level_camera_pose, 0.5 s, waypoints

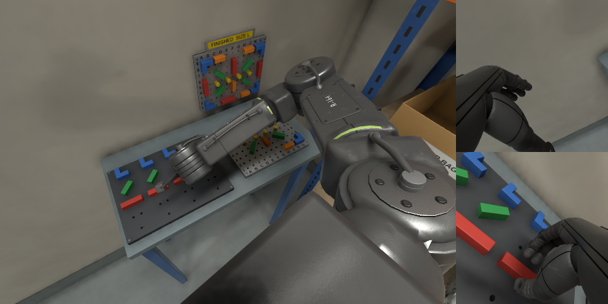R -135 554 333, 0 100 0, -51 0 86, 26, tips 12 20 104, 20 59 105, 5 59 105, -8 34 55, -18 33 50. L -425 272 107, 0 100 0, 62 0 -78, 81, tips 13 10 103, 18 -89 104, 3 -90 105, -11 -90 102, -24 -88 86. Base. Head -38 53. Camera 1481, 0 80 60, 100 0 0
R466639333500600500449500586026t500500500i500500500m500500500r500500500l500500500 L394568277500600500562500422081t500500500i500500500m500500500r500500500l500500500 B500500500 E500500

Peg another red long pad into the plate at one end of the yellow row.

R466643334500600500449500586014t500506500i500492500m500492500l501500499
